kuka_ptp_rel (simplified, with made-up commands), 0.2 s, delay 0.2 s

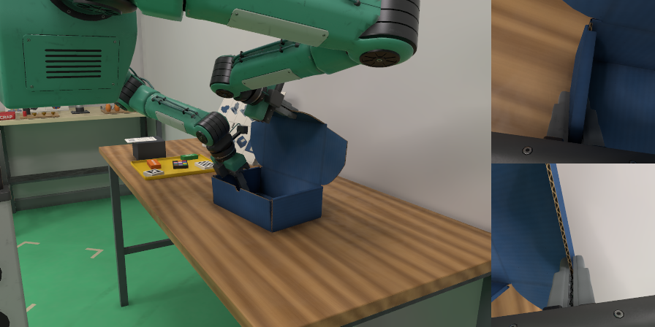R joints 79 27 -107 124 6 -92 15, 566 -48 260, 90 4 -44, 44 2 90, 2. L joints 48 34 -88 107 21 -76 84, 529 116 27, 48 3 -88, 4 -100 -1, 9. Torso joints 755. Base. Camera -101 -846 392, 54 81 -25, 83 -55 0

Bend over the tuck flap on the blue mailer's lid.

R: PTP_REL {A1 -1.75, A2 -0.79, A3 -2.46, A4 -1.42, A5 -6.27, A6 -1.68, A7 1.42}
R: GRIP(22.2)
L: GRIP(0.2)
